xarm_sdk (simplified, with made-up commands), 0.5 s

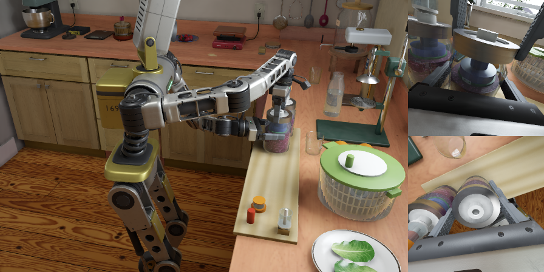R 504 76 1075, 0 0 -100, -29 -96 0, 93. L 504 76 1008, 99 14 -8, 14 -99 0, 100. Base. Camera 334 -1221 1703, -7 87 -49, 100 9 0
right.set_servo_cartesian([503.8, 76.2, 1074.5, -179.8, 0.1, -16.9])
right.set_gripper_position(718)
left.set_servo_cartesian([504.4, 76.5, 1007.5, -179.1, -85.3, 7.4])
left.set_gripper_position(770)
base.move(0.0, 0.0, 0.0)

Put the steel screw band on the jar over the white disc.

right.set_servo_cartesian([503.7, 76.1, 1073.1, -179.8, 0.1, -56.7])
right.set_gripper_position(641)
left.set_servo_cartesian([504.2, 76.3, 1007.4, -178.9, -85.0, 7.2])
left.set_gripper_position(692)
